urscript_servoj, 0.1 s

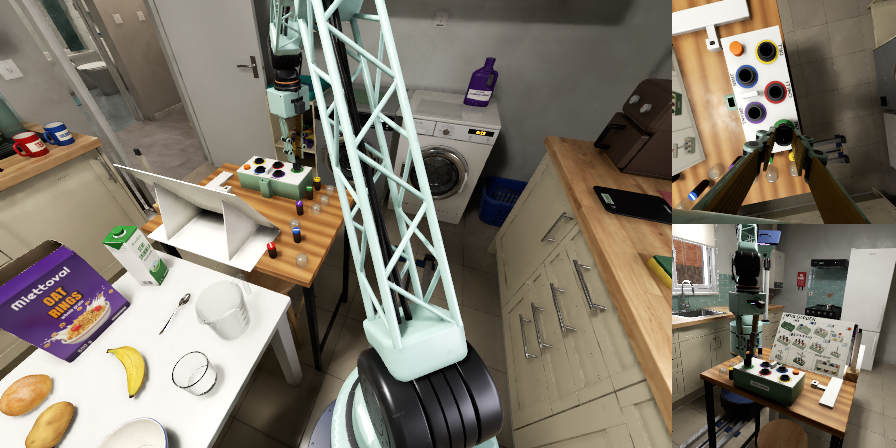R joints 26 41 83 0 56 -31, 815 -384 154, 0 0 -100, 9 -100 0, 32. Torso joints 85. Base. Camera 39 152 659, 52 -51 -69, -70 -71 0
servoj([0.4564, 0.7110, 1.4479, 0.0033, 0.9839, -0.5454])
rq_move(209)
set_torso([0.085])
set_base([0.000, 0.000, 0.0000])

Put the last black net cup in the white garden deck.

servoj([0.4578, 0.7154, 1.4483, 0.0032, 0.9798, -0.5466])
rq_move(215)
set_base([0.000, 0.000, 0.0002])
